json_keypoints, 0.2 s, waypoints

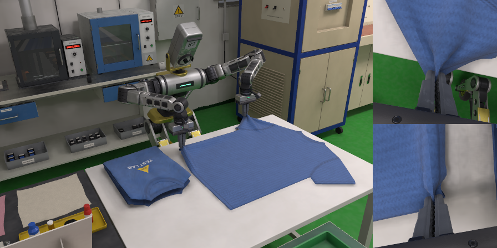R 501 -239 43, 0 -1 -100, -1 -100 1, 3. L 391 227 52, 0 0 -100, -1 -100 0, 4. Base. Camera 1801 -905 854, -80 42 -43, 49 87 -3
{"right": {"points": [501.3, -238.5, 162.7, 501.2, -227.7, 42.6, 501.0, -250.8, 42.8]}, "left": {"points": [390.9, 226.8, 171.5, 390.4, 215.1, 51.5, 390.7, 238.7, 51.6]}, "base": [0.0, 0.0, 0.000]}

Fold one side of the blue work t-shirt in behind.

{"right": {"points": [469.1, -239.4, 172.5, 468.9, -228.4, 52.5, 468.8, -249.9, 52.5]}, "left": {"points": [357.9, 228.1, 186.0, 357.9, 216.5, 66.1, 357.9, 239.7, 66.0]}}
